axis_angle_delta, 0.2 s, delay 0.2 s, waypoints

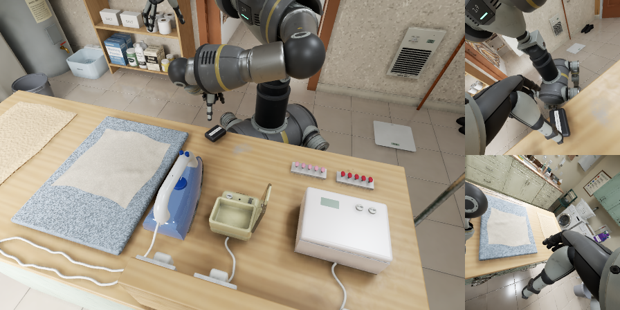R 509 58 345, 0 0 -100, 100 0 0, 81, tips 13 -10 103, 18 89 104, 3 90 105, -11 90 102, -24 88 86. L 442 230 124, -10 18 -98, 79 62 3, 61, tips 13 11 103, 13 -89 104, 5 -37 63, -8 -34 55, -18 -32 51. Camera 725 859 670, -32 -58 -75, -88 48 0

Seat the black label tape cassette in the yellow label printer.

right position: 0.0 0.0 0.0
left position: 0.7 -0.8 -6.6; rotation: -0.03 0.11 -0.99 19.7; gripper: 6.1; thumb: 0.0 0.0 0.0; index: 0.1 0.0 0.0; middle: 0.0 0.0 0.0; ring: 0.0 0.1 0.0; little: 0.0 0.0 0.0
